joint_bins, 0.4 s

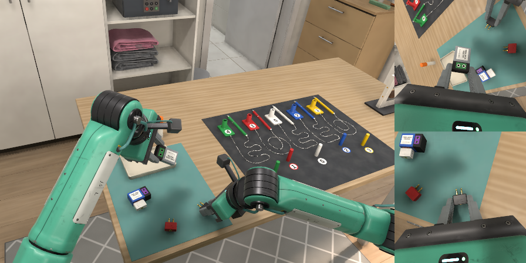R joints 44 16 -63 107 -152 81 36, 548 60 819, 47 33 -82, 57 -82 0, 29. L joints 47 34 -29 106 -117 94 -79, 623 187 977, 36 -42 -84, -74 42 -53, 34. Torso joints 585. Camera 58 292 1493, 74 -27 -62, -28 -96 8

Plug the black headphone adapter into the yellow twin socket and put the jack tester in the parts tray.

132 128 129 130 132 132 125 44 128 128 128 128 128 128 128 56 128
